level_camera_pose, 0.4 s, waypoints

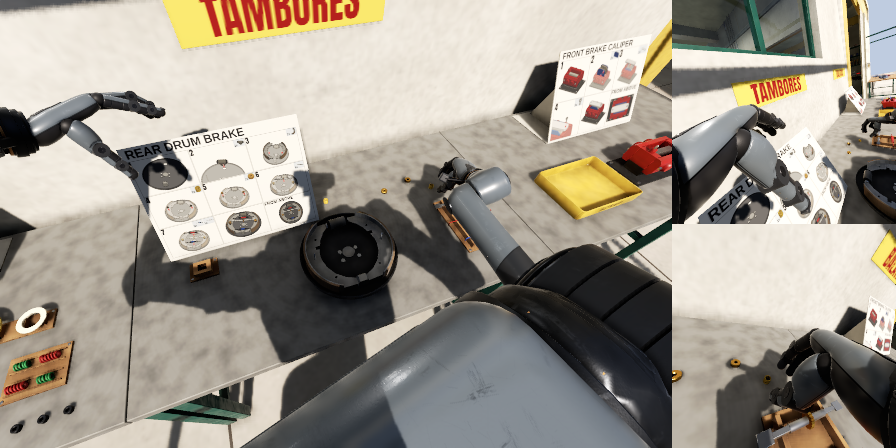R 318 608 602, -21 92 32, 33 -24 91, 30, tips 17 23 124, 26 70 124, 6 70 125, -13 40 67. L -338 314 410, 59 78 22, -26 44 -86, 96, tips 17 13 122, 29 -106 123, 6 -107 125, -18 -107 121. Camera 682, 0 81 59, 100 0 0
R579652400479592532533476591030t500500500i500500500m500500500r500500500 L416578353559578522474544414096t500500500i500500500m500500500r500500500

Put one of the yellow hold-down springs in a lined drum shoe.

R578660411498600503534497594030m500499500
